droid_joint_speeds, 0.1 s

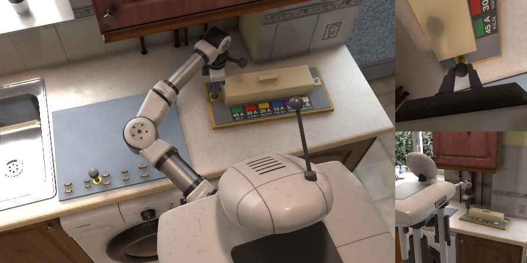R joints -36 99 79 94 80 100 42, 757 -105 94, 1 0 -100, -98 20 -1, 28. Torso joints 615. Base. Camera -58 200 1252, 49 -14 -86, -30 -95 -1

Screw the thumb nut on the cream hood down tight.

[0.03, -0.08, -0.05, -0.01, 0.06, 0.04, 2.12, 1.00, 0.004, 0.000, 0.000, 0.00]
